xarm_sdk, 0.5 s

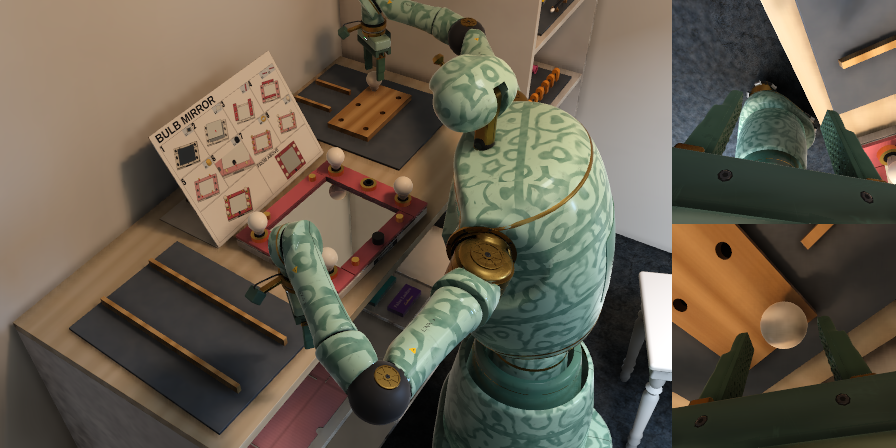R 493 -661 867, 0 1 -100, 63 -78 0, 59. L 425 314 929, 1 0 -100, 49 -87 1, 72. Base. Camera 97 1177 2029, 21 -70 -68, -97 -24 -5
right.set_servo_cartesian([493.4, -661.2, 867.3, -179.8, -0.2, 39.2])
right.set_gripper_position(458)
left.set_servo_cartesian([425.0, 314.4, 929.5, 179.4, -0.6, 29.3])
left.set_gripper_position(557)
base.move(0.0, 0.0, 0.0)

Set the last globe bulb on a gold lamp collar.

right.set_servo_cartesian([493.8, -661.2, 838.9, -179.8, -0.3, 38.7])
left.set_servo_cartesian([424.9, 314.5, 929.5, 179.4, -0.6, 29.3])
base.move(-0.1, 0.0, 0.0)
